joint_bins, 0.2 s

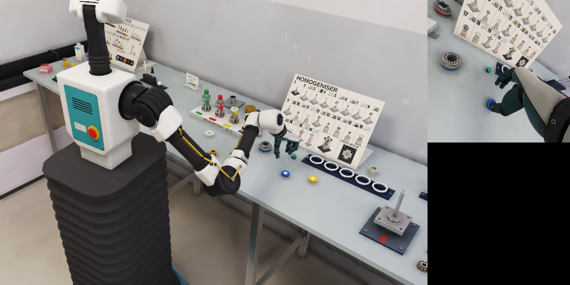R joints 11 39 103 22 -78 31, 484 -456 90, 0 0 -100, 92 -40 0, 44, tips 15 18 125, 24 76 125, 6 76 126, -10 40 66, -21 39 60. Torso joints 391. Base. Camera -822 -894 1017, 72 42 -55, 52 -86 2

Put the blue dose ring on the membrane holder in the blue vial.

111 139 124 134 148 134 116 128 128 128 128 128 128 128 128 128 128 128 128 128 128 128 128 128 128 128
